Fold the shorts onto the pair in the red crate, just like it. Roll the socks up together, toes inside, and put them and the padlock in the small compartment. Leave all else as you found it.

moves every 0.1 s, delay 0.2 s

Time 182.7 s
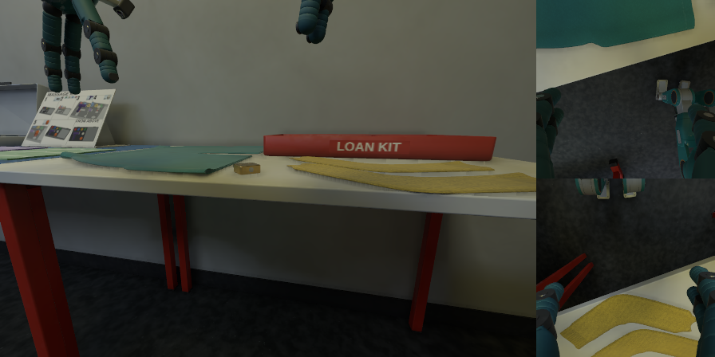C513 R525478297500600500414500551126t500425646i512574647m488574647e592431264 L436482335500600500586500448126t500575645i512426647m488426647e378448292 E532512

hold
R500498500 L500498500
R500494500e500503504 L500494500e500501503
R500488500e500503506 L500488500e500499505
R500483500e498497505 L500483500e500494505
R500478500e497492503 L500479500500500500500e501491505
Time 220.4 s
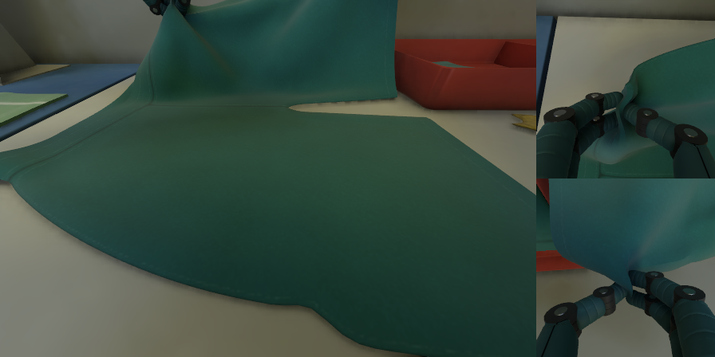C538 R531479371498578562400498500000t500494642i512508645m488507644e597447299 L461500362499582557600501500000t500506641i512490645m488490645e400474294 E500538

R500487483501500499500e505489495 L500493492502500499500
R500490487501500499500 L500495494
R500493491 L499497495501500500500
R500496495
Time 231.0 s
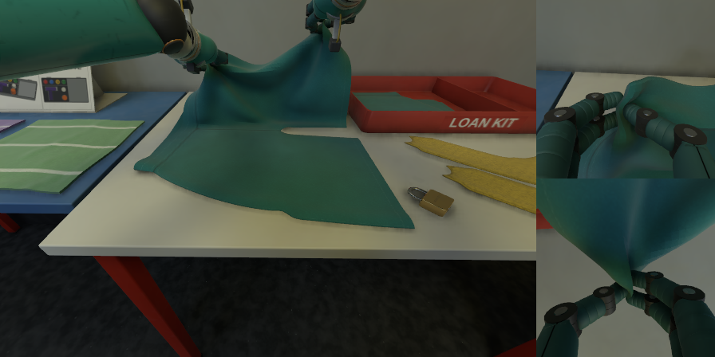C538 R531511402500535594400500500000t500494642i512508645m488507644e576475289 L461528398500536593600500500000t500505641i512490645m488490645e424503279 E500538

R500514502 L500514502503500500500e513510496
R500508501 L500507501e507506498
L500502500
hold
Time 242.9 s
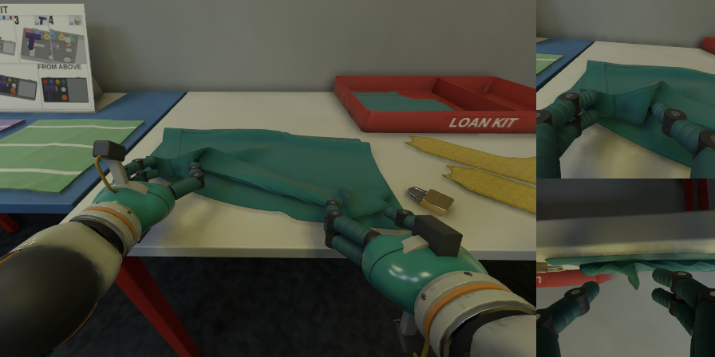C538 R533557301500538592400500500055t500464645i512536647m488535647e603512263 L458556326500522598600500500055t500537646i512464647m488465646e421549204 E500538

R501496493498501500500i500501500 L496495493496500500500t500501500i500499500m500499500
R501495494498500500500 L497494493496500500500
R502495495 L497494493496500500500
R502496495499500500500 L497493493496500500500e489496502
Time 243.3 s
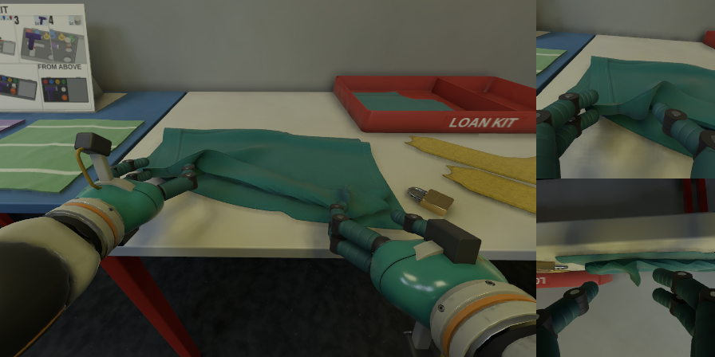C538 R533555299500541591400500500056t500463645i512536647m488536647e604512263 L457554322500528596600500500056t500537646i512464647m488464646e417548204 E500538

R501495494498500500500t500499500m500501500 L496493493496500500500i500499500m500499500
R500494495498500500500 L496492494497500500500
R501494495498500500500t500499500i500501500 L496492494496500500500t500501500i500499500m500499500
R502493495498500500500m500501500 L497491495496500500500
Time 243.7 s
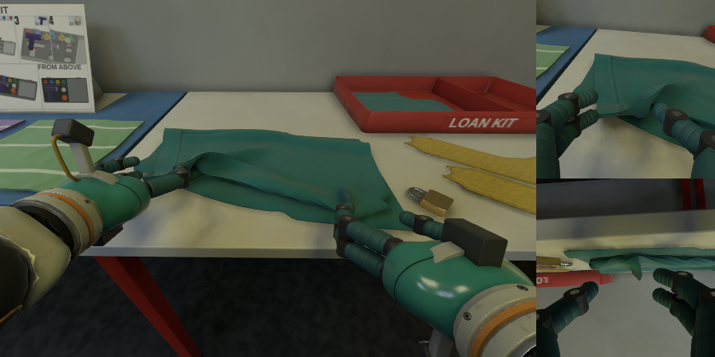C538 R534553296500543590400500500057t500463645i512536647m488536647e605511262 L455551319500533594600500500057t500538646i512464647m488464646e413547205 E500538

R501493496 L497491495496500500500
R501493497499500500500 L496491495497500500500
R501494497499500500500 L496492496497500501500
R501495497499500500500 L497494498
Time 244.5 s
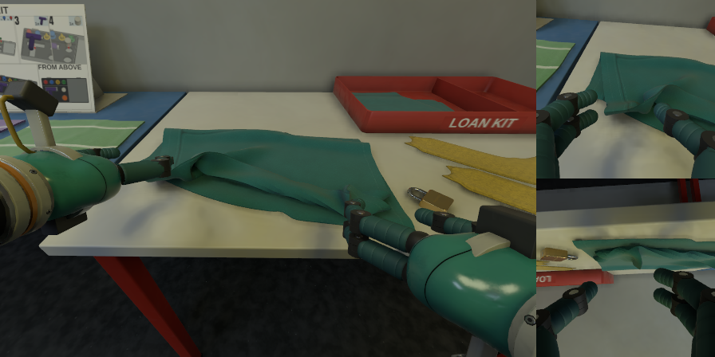C538 R535548293500547588400500500058t500462645i512537647m488537647e606510263 L453545315500542591600500500058t500539646i512463647m488463646e408545207 E500538

hold
R500499501499500500500 L501500501
R498497504497500500500 L503496503498500500500
R496493509495500500500 L507492506495500500500e504500523
R494490515492500500500e497485514 L511489510491500500500e508499536
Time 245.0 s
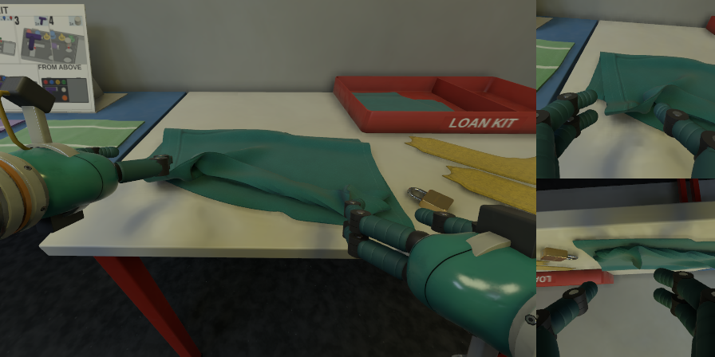C538 R535548293500547588400500500058t500462645i512537647m488537647e606510263 L453545315501542591600500499058t500539646i512463647m488463646e408545208 E500538

R492488518489500500500e496480515 L514487513488500500500e514498544
R491487521488500500500 L516485516487500501500
R491488523486500500500 L517487517486501501500
R491490524485500500500 L517490517485501501500
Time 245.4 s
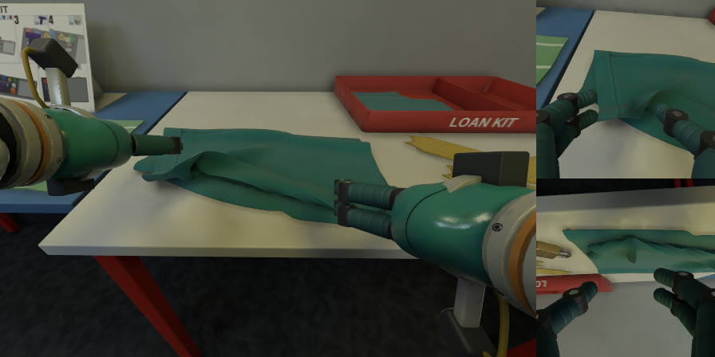C538 R532544298500557582400500500058t500462645i512537647m488537647e605504268 L457540319500553585600500500058t500539646i512463647m488463646e412544222 E500538

R491492524485500500500 L517492517484500500500
R492495523485500501500 L515494517485500500500
R493495522485500501500 L515495518485501501500
R493497522486500500500 L514497518485501501500
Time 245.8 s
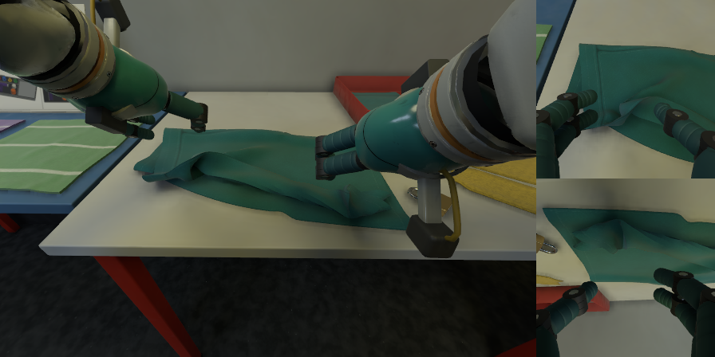C538 R528540308501573568400501500058t500462645i512537647m488537647e602495273 L464536327500570571600500500058t500539646i512463647m488463646e422540243 E500538

R494499523486500500500 L514499518485500500500e519478533
R495502524487500501500 L514503520486500500500
R495504525488500501500 L514506522487500501500
R495508526489500501500 L514512521488500501500
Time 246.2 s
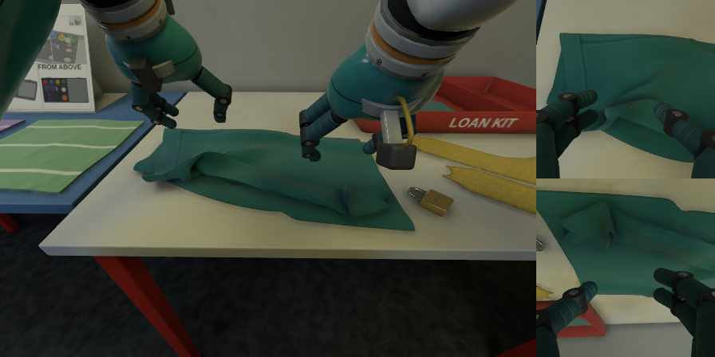C538 R525540318501586551400501500058t500462645i512537647m488537647e599490278 L470535334500585553600500500058t500539646i512463647m488463646e432531258 E500538

R496512525489500500500 L513516521488500500500
R497515522489500500500 L511519520488500500500
R497516517489500500500 L508520516488500500500
R499518510491500500500 L505521509490501500500
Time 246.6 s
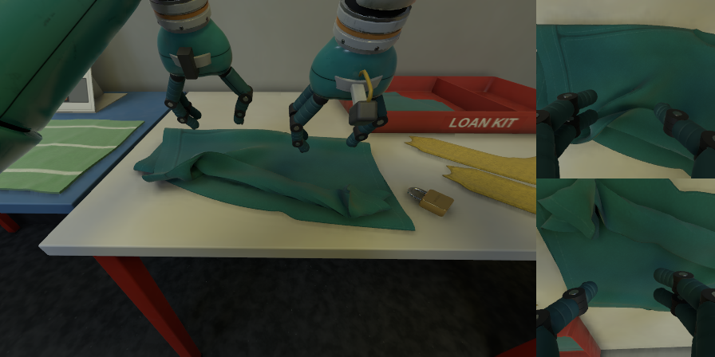C538 R523543329500594534400500501058t500462645i512537647m488537647e592489281 L476540343500594535600500500058t500539646i512463647m488463646e440522268 E500538

R500518505493500500500 L502521504493501500500
R500518502496500500500 L501521501496500500500
R500518500498500500500 L500520500498499500500
R500516499 L500517500499500500500
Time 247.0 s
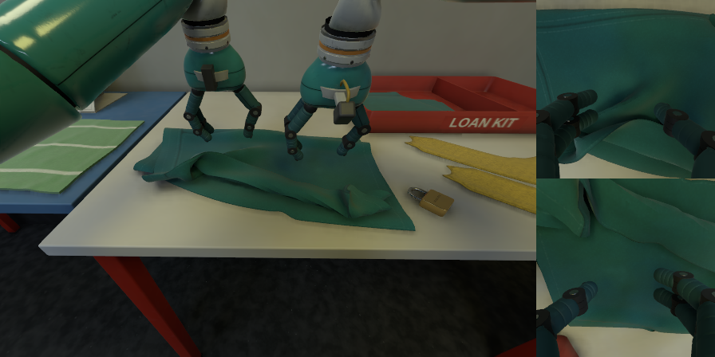C538 R522551334501598520400500501058t500462645i512537647m488537647e586491283 L478549348500598520600500499058t500539646i512463647m488463646e446516273 E500538

R500511500499500500500 L500512500
R500505501 L500506500500500500500
R500502500
hold
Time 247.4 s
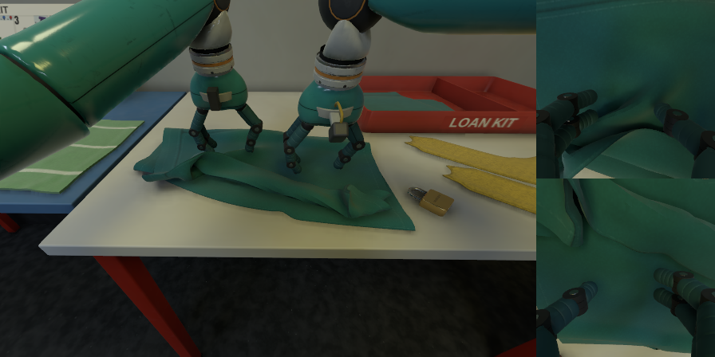C538 R522558334501598517400500501058t500462645i512537647m488537647e584494283 L478556348500598518600500500058t500539646i512463647m488463646e447517272 E500538

hold
R500500498 L500500498
R500501496 L500501496
R500502493 L501501493
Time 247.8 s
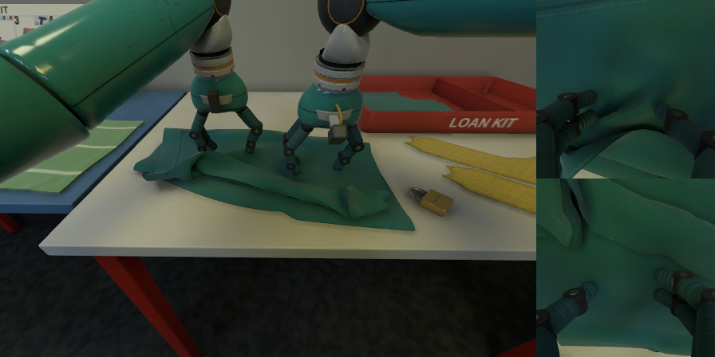C538 R522558334500598517400500500058t500462645i512537647m488537647e584494282 L478557347500598518600500500058t500539646i512463647m488463646e447518272 E500538

R500502491e505499499 L501501491
R500502490 L501501489
R500501489 L500501488
R500501488 L500501487
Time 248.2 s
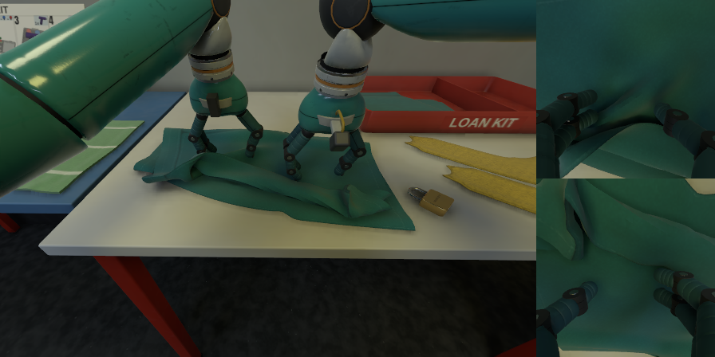C538 R522559330500598517400500500058t500462645i512537647m488537647e586494282 L478557344500598518600500500058t500539646i512463647m488463646e446520270 E500538

R500500489 L499500488
R501499489 L499500488m500499500
R501500489 L499499488
R501500489 L499499487e494506494
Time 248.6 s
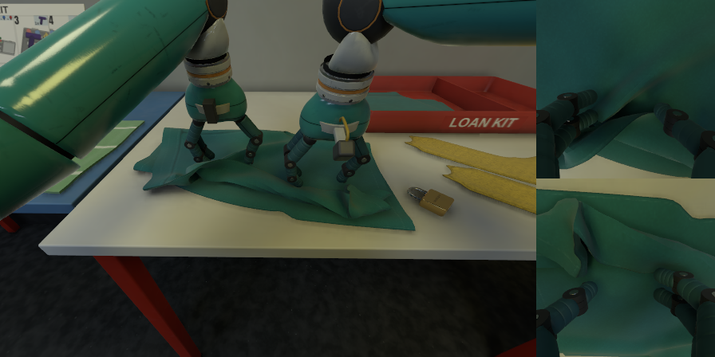C538 R522559325500598518400500500058t500462645i512537647m488537647e588495281 L478557339500598518600500500058t500539646i512463647m488463646e445524267 E500538

R501500489 L498499488m500499501
R501500489 L498500488
R501500489 L499500487
R502500489 L499499487
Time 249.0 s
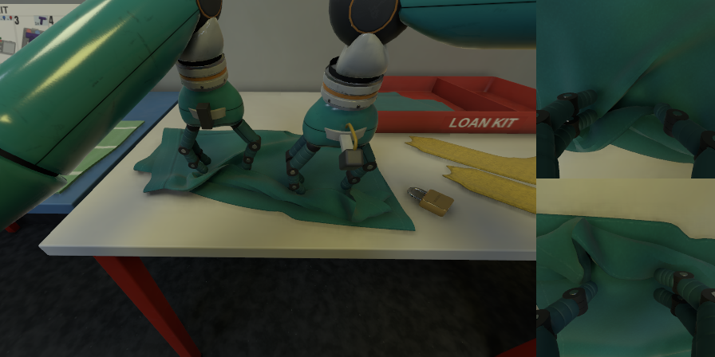C538 R523559320500598517400500501058t500462645i512537647m488537647e590495280 L478557333500598518600500500059t500539646i512463647m488462647e443527264 E500538

R502500488 L498500488
R502500488 L498500489m500500499
R502500488 L497500488
R502500488 L497500488
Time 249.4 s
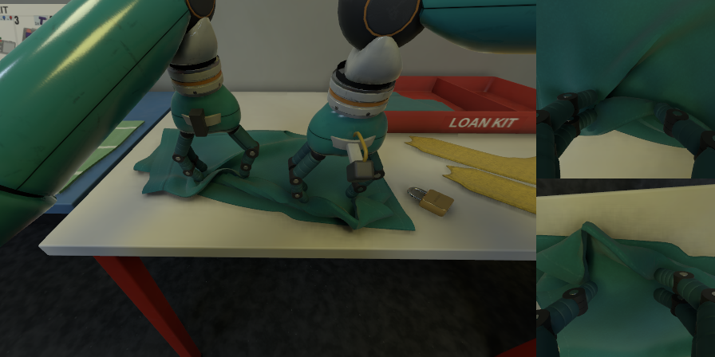C538 R523559315500598518400500500058t500462645i512537647m488537647e593496279 L477557328500598518600500500059t500539646i512463647m488462647e441530260 E500538

R502500489 L497501488
R503500489 L497500488
R503501488 L497500488
R503501488 L497501489e491503495
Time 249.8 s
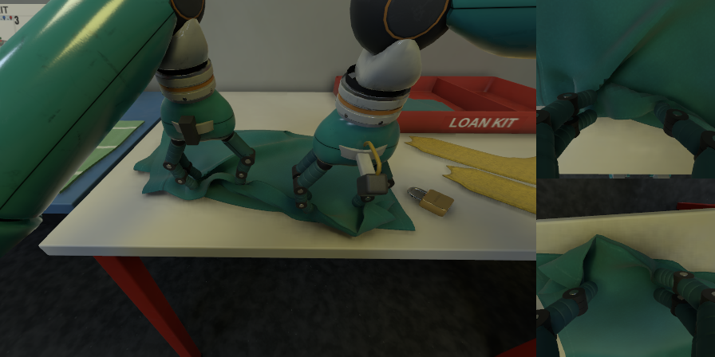C538 R524559310500598517400500501058t500462645i512537647m488537647e595497277 L476557322500598518600500500059t500539646i512463647m488462646e440533257 E500538

R504500488 L496501489e487502497
R504500488 L495501489e484501498
R503501488 L495501488e484500498
R504500490 L495500489e485499498
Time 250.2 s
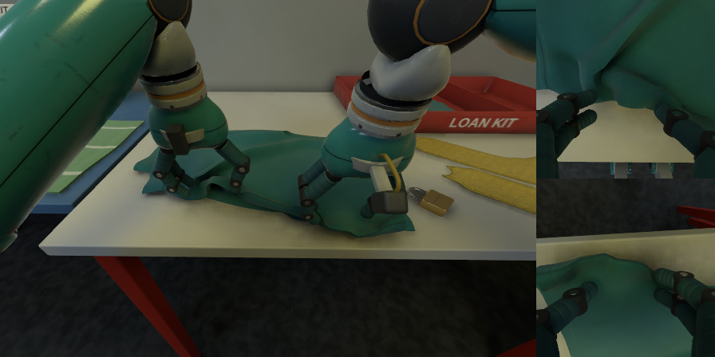C538 R526559305500598517400500500058t500462645i512537647m488537647e598497275 L475557317500598518600500500059t500539646i512463647m488462646e436535254 E500538

R504500491 L496501490e488500497
R503501492 L497502492e492501498
R501500494 L498501495e494500499
R501500497 L499500498
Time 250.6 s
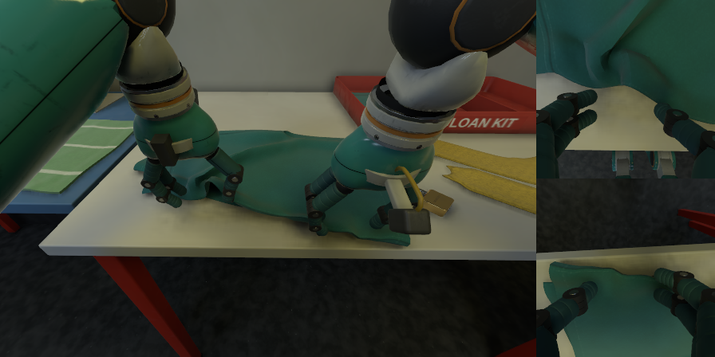C538 R528559300500598517400500501058t500462645i512537647m488537647e600498274 L473558313500598518600500500059t500539646i512463647m488462646e430535253 E500538

hold
hold
L500500500
hold
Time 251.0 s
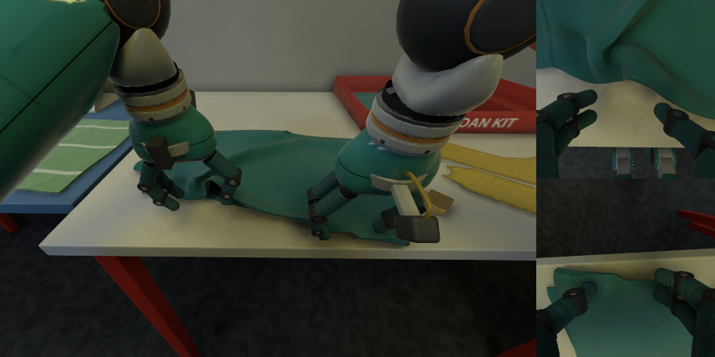C538 R528559299500599517400500501058t500462645i512537647m488537647e601498273 L472558312500598518600500500059t500539646i512463647m488462646e428535253 E500538

Rt500498500i500502500m500502500 Lt500502500i500498500m500499500
R500496499 L499496500501500500500i500497500m500498500
R502491498 L497491501503500500500i500498500m500499500e494497502
R505486496t500496500i500504500m500504500 L495484502506500499500t500506500i500494500m500494500e489495503
R506481494t500498500i500502500m500502500 L494478503509500499500t500502500i500498500m500498500e487495503
R506477495t500494500i500505500m500506500 L492475505510500500500t500509500i500491500m500491500e487494504
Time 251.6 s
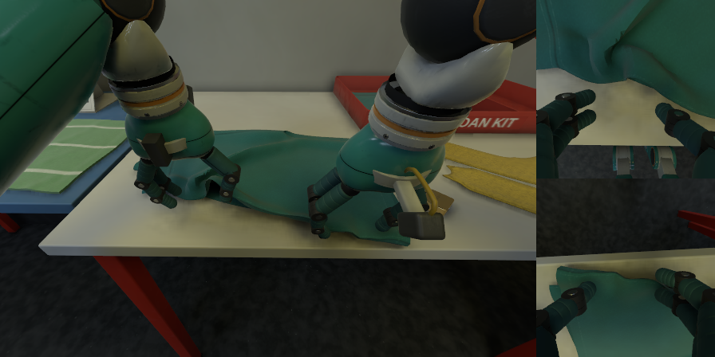C538 R528557299500598517400500500061t500460645i512539647m488539647e601497273 L472556312500598520600500500062t500540646i512461647m488461646e427535253 E500538

R507474497499500500500t500498500i500502500m500502500 L490474507510500500500t500502500i500498500m500498500e488493505
R507472499497500500500t500495500i500505500m500505500 L490474509508500500500t500508500i500491500m500491500e489490508
R508473501496500500500t500499500i500502500m500501500 L490475511506500500500t500502500i500498500m500498500e489487511
R508473503496500500500t500495500i500505500m500505500 L490475514505500500500t500508500i500491500m500491500e485481514
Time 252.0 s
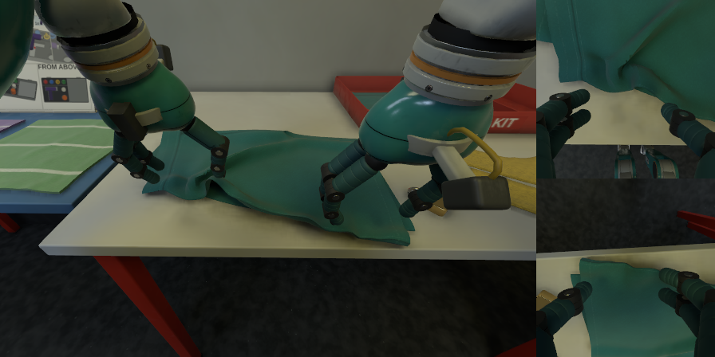C538 R531547297500599517400500500070t500456645i512543647m488543647e605491274 L468545315500594534600500500075t500547646i512455647m488455646e422532255 E500538

R508474503495500500500t500499500i500502500m500502500 L489477516505500500500t500502500i500499500m500499500e479476516
R507473505495500500500t500495500i500505500m500505500 L489478519505500500500t500508500i500492500m500492500e476472517
R507474507496500500500t500498500i500502500m500502500 L489479521505500500500t500502500i500499500m500499500e480473515
R507473508496500500500t500495500i500505500m500505500 L490478523505500500500t500508500i500492500m500492500e488479511
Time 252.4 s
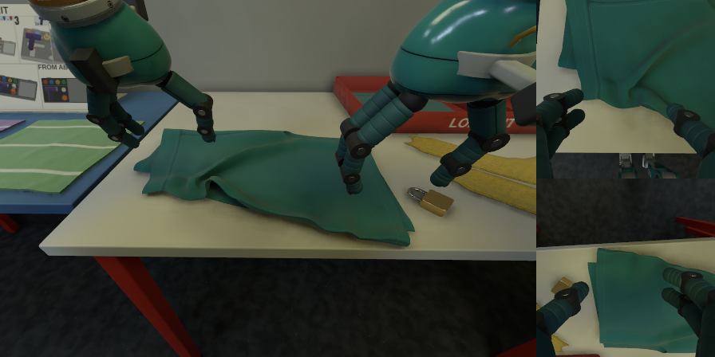C538 R535535298500599511400500500077t500452645i512547647m488547647e607484274 L464534321500591542600500500087t500553646i512448647m488448647e415524260 E500538

R507474509496500500500t500499500i500501500m500501500 L490479524505500500500t500502500i500500499m500499500e493484509
R507476510496500500500t500496500i500504500m500504500 L490482525505500500500t500508500i500492500m500492500
R506479511496500500500t500499500i500501500m500501500 L490485524505500499500t500502500i500499500m500499500
R504483510497500500500t500496500i500504500m500504500e498486503 L492488520504500500500t500506500i500493500m500493500
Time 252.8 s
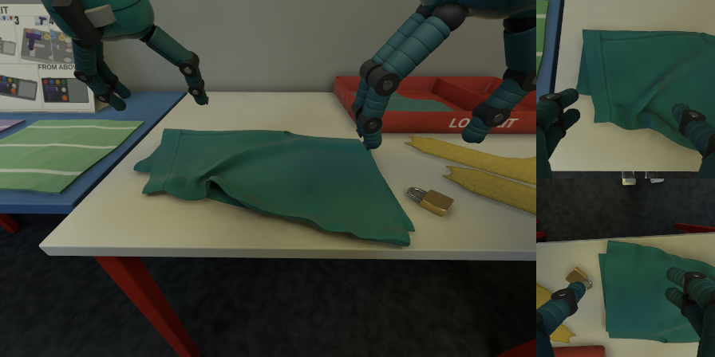C538 R538524301500600505400500500085t500449645i512550647m488550647e608477275 L459524331500587549600500500098t500559646i512443647m488443647e409514266 E500538

R502487508e499485502 L494491516503500500500
R502492505499500500500e499490501 L496495510
hold
L500500500
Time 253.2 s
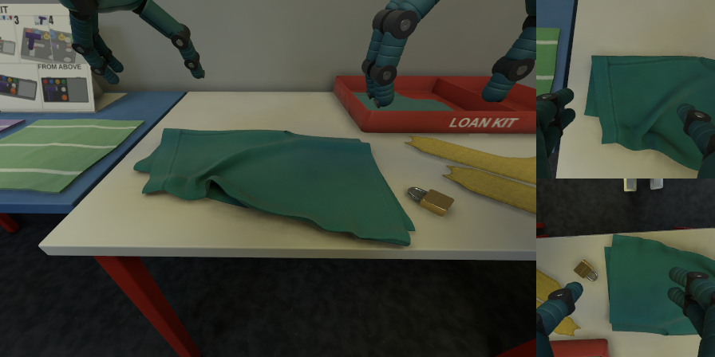C538 R540516305500600501400500500091t500445645i512553647m488553647e607471276 L455518340500584554600500500110t500564646i512438647m488437647e408510268 E500538

hold
hold
hold
R497501505m500501500 L497502501
R494502511501500500500t500498500i500502499m500502500 L493503502499500501500i500499500
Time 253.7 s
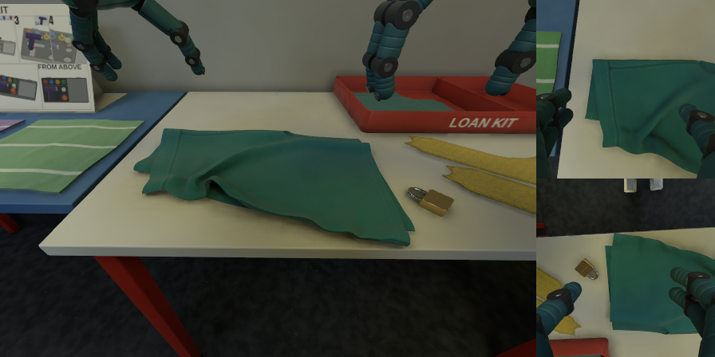C538 R540515306500600500400500500092t500445645i512554647m488554647e607470276 L455518340500584554600500500112t500566646i512436647m488436647e408510268 E500538

R490502517502500501500 L488506503497500501500
R487503520502500502500t500497500i500503500m500503500 L486507503496500501500t500501500i500498500m500499500
R486505523501500502500 L484509504496499502500
R485507525502500502500t500497500i500503500m500503500 L483510504496499502500t500501500m500498500
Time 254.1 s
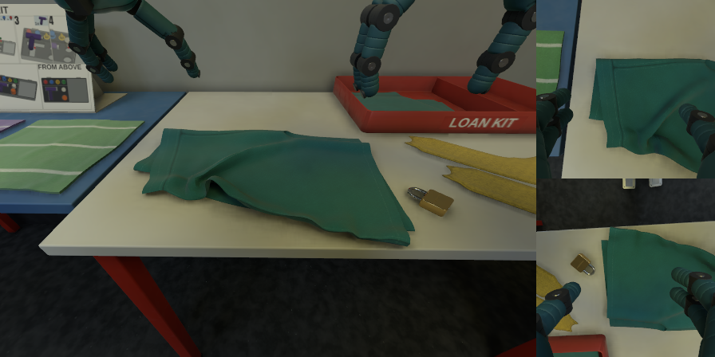C538 R537516310499600501400499500095t500443645i512555647m488555647e604471278 L452519341499585552600501500113t500566646i512436647m488436647e406510268 E500538

R485508525502500502500i500502500m500503500 L483511504495500501500i500499500
R486509524502500502500t500497500i500503500m500503500 L484511504495500501500t500501500
R487510523503500502500t500497500i500503500m500503500 L485511505495500502500m500499500
R488511522503500502500t500497500i500503500m500503500 L487512504495500502500t500502500i500499500m500499500
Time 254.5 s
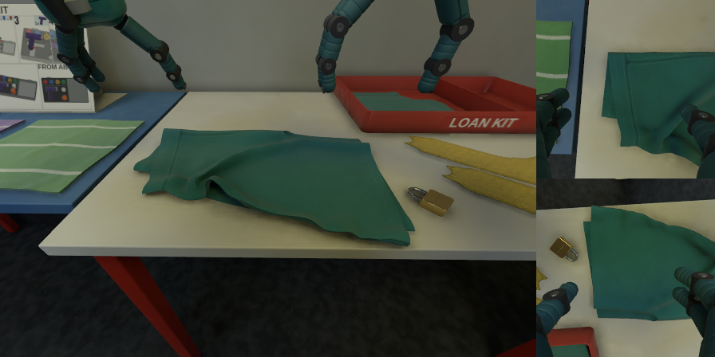C538 R531519320496600503400496500101t500440645i512558647m488558647e597473282 L445524342497589546600503500116t500567646i512434647m488434647e404510267 E500538

R488512521503500502500t500497500i500503500m500503500 L487512503495500502500t500501500
R488513519502501503500t500497500i500503500m500503500 L487512503495499502500t500501500i500499500m500499500
R489514518502501503500i500503500 L489513503496499502500i500499500
R491515518502500502500t500497500i500503500m500503500 L490513503496500502500t500501500i500499500m500499500
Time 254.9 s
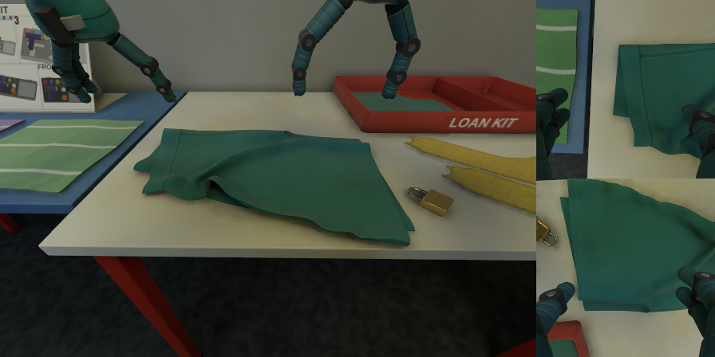C538 R525524330493600506400493500108t500437645i512562647m488562647e590475285 L438529344495592539600505500119t500569646i512433647m488433647e403509266 E500538

R492515517503500502500 L490514503495500502500i500499500
R492515515503500502500t500497500i500503500m500504500 L492513503495500502500t500501500i500499500m500499500
R493516514502500502500 L494514502495500502500
R493516513502500502500t500497500i500503500m500503500 L494514501495500502500t500501500i500499500m500499500
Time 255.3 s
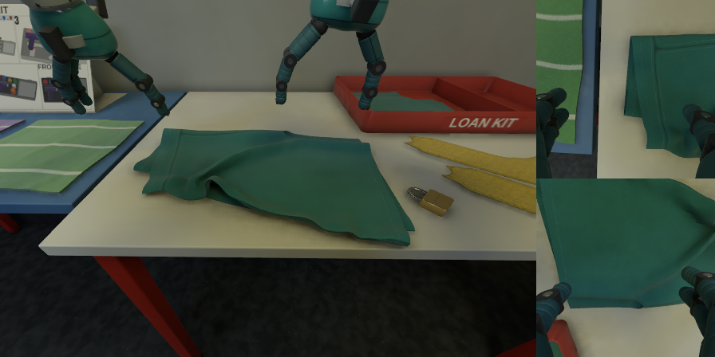C538 R521530338490599509401490501115t500433645i512566647m488565647e585479286 L433535345492594532600508500121t500570646i512431647m488431647e403508267 E500538

R494516512503500502500 L495514501495500502500
R496517511503500502500t500498500i500502500m500502500 L497514501496499502500t500501500i500499500m500499500e502498503
R497518510502500502500 L498514501497499501500
R496518509t500499500i500501500 L498515501497500501500
